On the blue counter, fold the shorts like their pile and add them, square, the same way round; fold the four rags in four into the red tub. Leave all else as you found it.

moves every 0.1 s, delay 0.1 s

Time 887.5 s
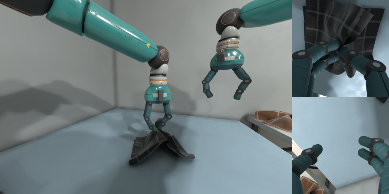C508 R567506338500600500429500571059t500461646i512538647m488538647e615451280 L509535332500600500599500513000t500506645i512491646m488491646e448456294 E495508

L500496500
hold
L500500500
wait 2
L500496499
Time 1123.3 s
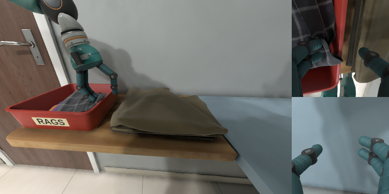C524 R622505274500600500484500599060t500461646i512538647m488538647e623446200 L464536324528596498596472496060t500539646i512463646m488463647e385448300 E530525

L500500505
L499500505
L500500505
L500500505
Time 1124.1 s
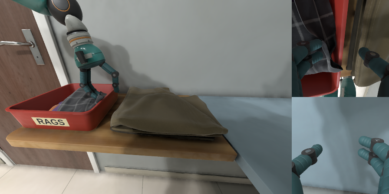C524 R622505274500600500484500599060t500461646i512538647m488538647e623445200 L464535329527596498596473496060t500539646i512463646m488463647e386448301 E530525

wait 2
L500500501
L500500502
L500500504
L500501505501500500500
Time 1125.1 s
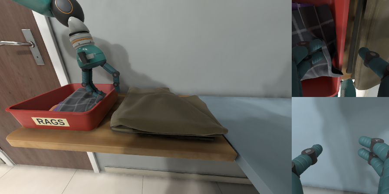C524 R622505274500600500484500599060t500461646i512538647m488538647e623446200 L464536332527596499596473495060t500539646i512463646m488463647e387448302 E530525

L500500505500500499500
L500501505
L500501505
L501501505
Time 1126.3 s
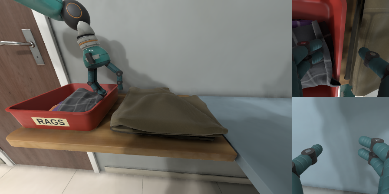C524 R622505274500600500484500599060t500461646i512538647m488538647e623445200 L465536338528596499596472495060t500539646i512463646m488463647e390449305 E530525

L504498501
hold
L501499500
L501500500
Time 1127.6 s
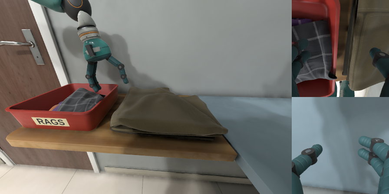C524 R622505274500600500484500599060t500461646i512538647m488538647e623445200 L466530338525597499597475495105t500561646i512439647m488439647e390448305 E530525

L495486497500500504500
L493488496500500504500t500501500
L492488497500500504500t500499500
L492488497500500505500t500499500
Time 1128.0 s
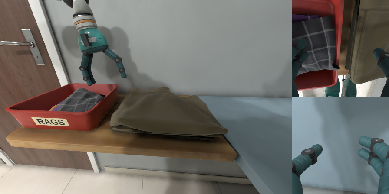C524 R622505274500600500484500599060t500461646i512538647m488538647e623445200 L463524336519598499598481495110t500565645i512437647m488437647e388447303 E530525

L492489497500500505500
L492488497500501504500
L492488497500500504500
L491489497500500504500
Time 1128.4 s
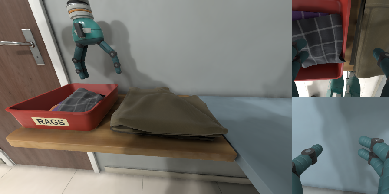C524 R622505274500600500484500599060t500461646i512538647m488538647e623445200 L459519335513599500599487495109t500564645i512437647m488437647e387446301 E530525

L491489498500500504500
L490489499500500503500
L490490499500500503500
L489490499500500503500
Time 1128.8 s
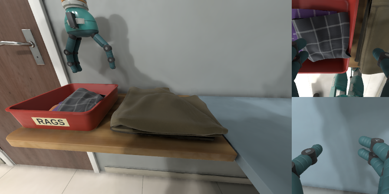C524 R622505274500600500484500599060t500461646i512538647m488538647e623445200 L454514334507600500600493495109t500564645i512437647m488437647e386445299 E530525

L490489500500500503500
L490489500500500503500
L490490499500500503500
L490490499500500503500
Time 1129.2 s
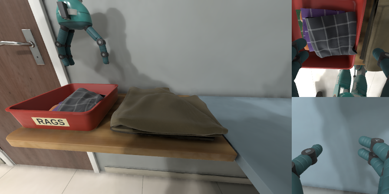C524 R622505274500600500484500599060t500461646i512538647m488538647e623446200 L450509334503600500600497495109t500564645i512437647m488437647e384445297 E530525

L492492500
L494495500500500502500
L497497500
hold
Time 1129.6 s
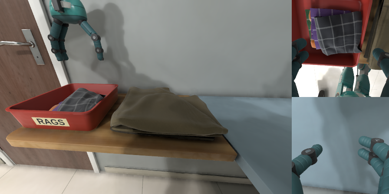C524 R622505274500600500484500599060t500461646i512538647m488538647e623446200 L447506334500600500600500495109t500564645i512437647m488437647e383445296 E530525

hold
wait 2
L503495498t500509500i500491500m500491500
L507489496t500509501i500490500m500489500
L510483494i500491500
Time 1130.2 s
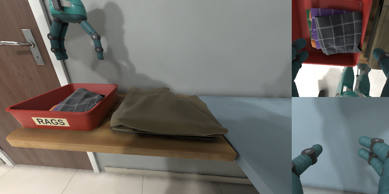C524 R622505274500600500484500599060t500461646i512538647m488538647e623446200 L447505334499600500600501495113t500566646i512435647m488435647e383445296 E530525

L513480493t500504500
L514478493500500499500m500499500
L515478493
L517482490
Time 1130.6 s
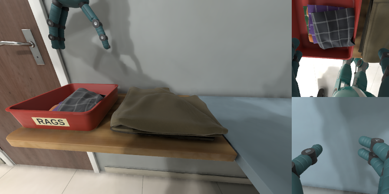C524 R622505274500600500484500599060t500461646i512538647m488538647e623446200 L452497331500600501600500495126t500574646i512426647m488426647e385443298 E530525

L520488487
L522492485500501500500
L522493485
L522493485
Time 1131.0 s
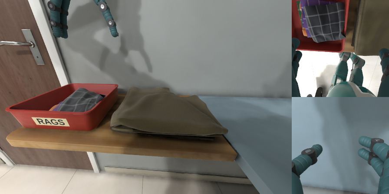C524 R622505274500600500484500599060t500461646i512538647m488538647e623446200 L461491326500600501600500495126t500575646i512426647m488426647e390442303 E530525

L522493485499501500500
L523493484
L523493484e519491511
L522493485500501500500
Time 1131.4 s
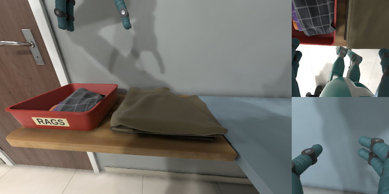C524 R622505274500600500484500599060t500461646i512538647m488538647e623446200 L471487319500600500600500493126t500575646i512426647m488426647e398440309 E530525

L522493485
L522493485
L522493485
L518494488500501499500
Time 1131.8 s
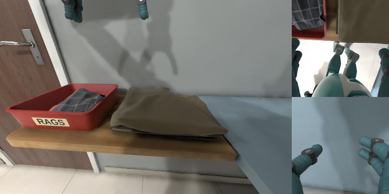C524 R622505274500600500484500599060t500461646i512538647m488538647e623446200 L481484312500600501600500493126t500575646i512426647m488426647e407436313 E530525

L512496491
L506498496
L502500499
hold
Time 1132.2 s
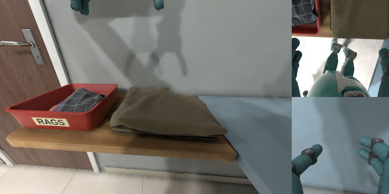C524 R622505274500600500484500599060t500461646i512538647m488538647e623446200 L486483308500600501600500492126t500575646i512426647m488426647e413434316 E530525

hold
hold
hold
hold
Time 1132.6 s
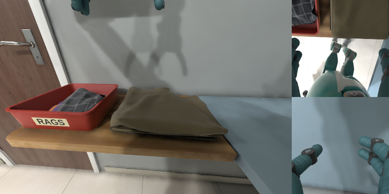C524 R622505274500600500484500599060t500461646i512538647m488538647e623446200 L487483308501600501600500492126t500575646i512426647m488426647e413434316 E530525

hold
hold
hold
hold
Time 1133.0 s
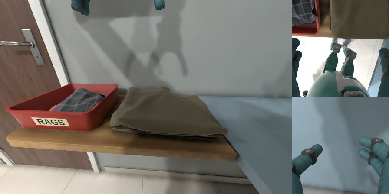C524 R622505274500600500484500599060t500461646i512538647m488538647e623446200 L487483308501600501600500492126t500575646i512426647m488426647e413434316 E530525

done
